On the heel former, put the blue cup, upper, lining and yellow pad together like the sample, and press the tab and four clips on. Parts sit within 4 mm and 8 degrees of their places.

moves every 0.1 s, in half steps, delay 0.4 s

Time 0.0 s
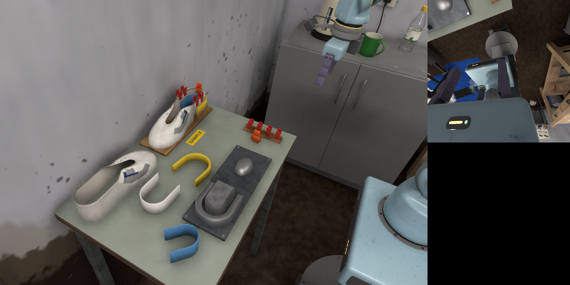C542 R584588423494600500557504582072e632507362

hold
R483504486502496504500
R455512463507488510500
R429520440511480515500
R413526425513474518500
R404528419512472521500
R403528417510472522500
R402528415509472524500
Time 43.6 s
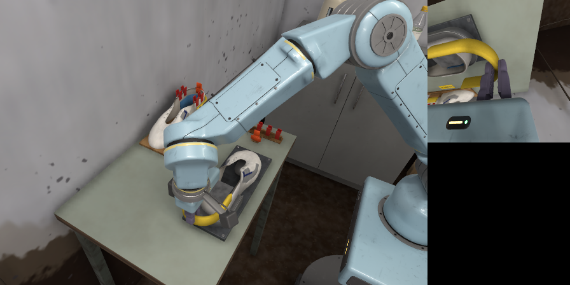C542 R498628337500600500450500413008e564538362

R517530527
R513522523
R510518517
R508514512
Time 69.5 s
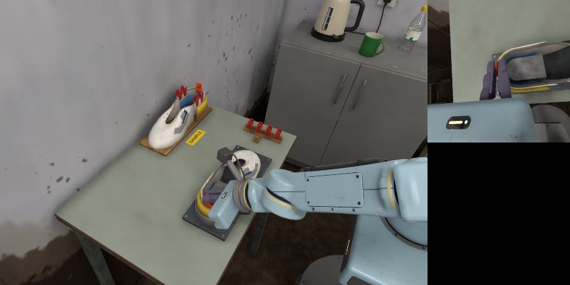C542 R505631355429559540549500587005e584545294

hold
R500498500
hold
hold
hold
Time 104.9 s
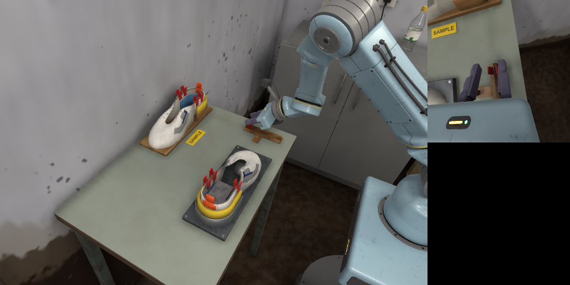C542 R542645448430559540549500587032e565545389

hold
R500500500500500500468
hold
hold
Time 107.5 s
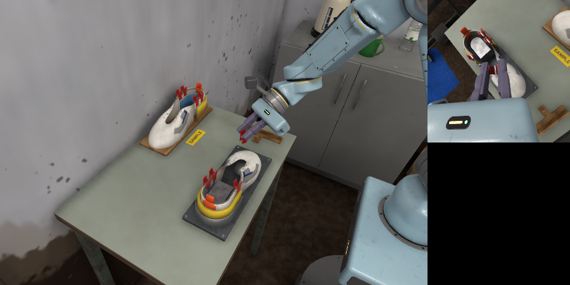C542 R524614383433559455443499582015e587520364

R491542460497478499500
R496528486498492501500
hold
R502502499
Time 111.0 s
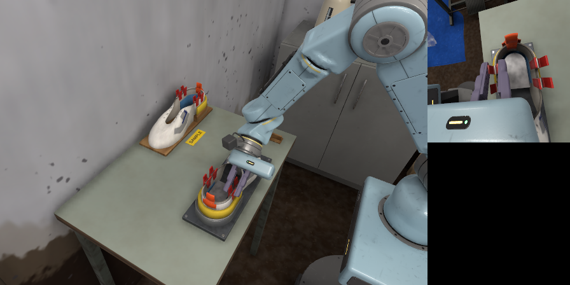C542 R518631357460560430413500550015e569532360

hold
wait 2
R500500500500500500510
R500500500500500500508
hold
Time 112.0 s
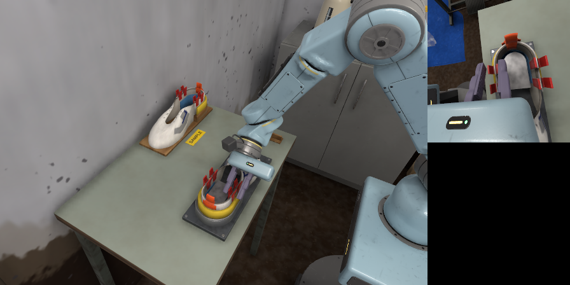C542 R518632357460560430413500550024e569533360

R503444501500500500540e536468488
R523416494500500500540
R546410486500500500539
R571422478
R585448474
R573470478
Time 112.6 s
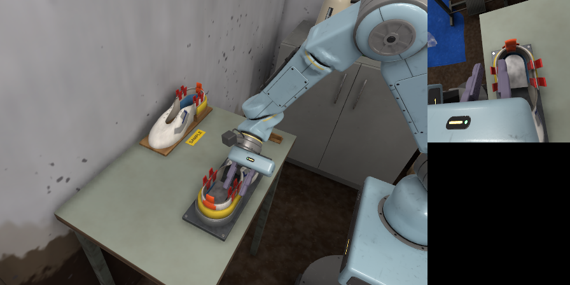C542 R519624357460560431413500550040e576526358

R550486484
R525498493
R510500498
hold
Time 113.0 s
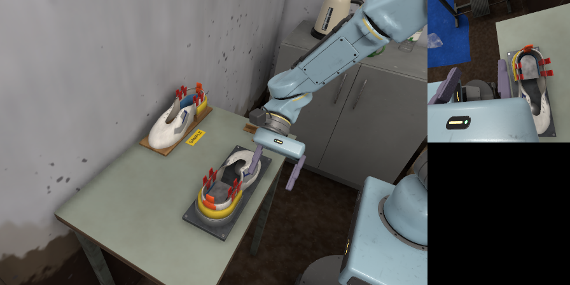C542 R534609352460560431413500550072e596515356

hold
hold
R500500500
hold
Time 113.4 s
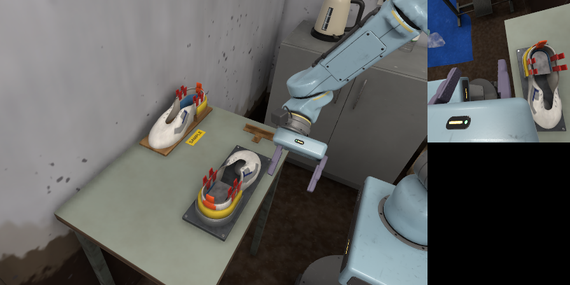C542 R539608351460560430413500550072e599513356

hold
hold
hold
hold
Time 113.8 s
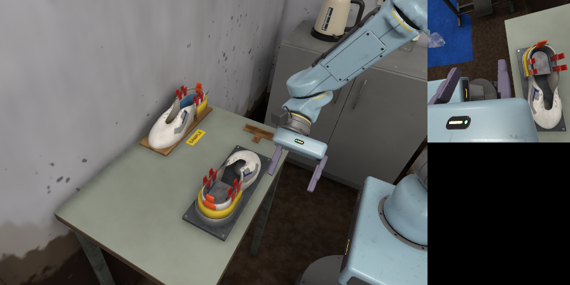C542 R539608351460560430413500550072e599514356

hold
hold
hold
hold
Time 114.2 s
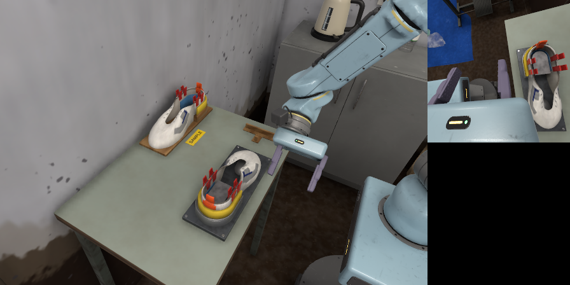C542 R539608351460560430413500550072e599513356

done
